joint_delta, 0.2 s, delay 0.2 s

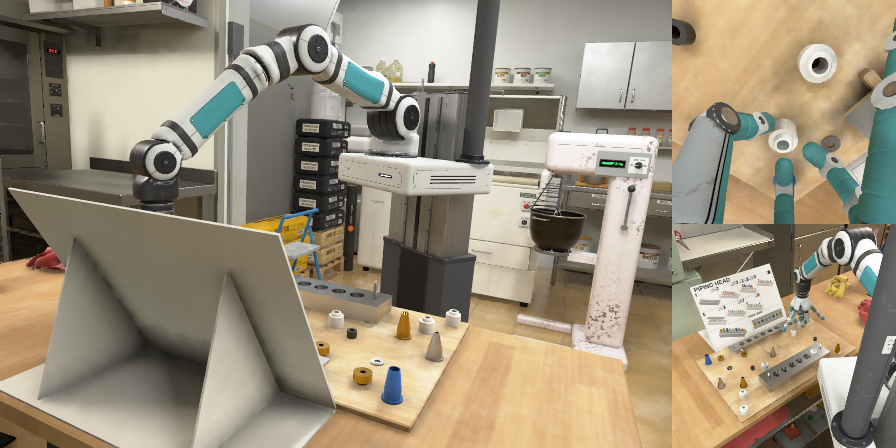R joints -16 64 67 0 49 -7, 701 187 41, 0 0 -100, 92 38 0, 38, tips 0 -27 146, 113 -37 129, 16 22 147, -16 22 146, -110 -35 132. Torso joints 821. Base. Camera 830 1071 361, -48 -85 -19, -87 48 6

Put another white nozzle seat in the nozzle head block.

R500506499500495500486t500507500i499500500m495493500r505493500l496499496 B500500500
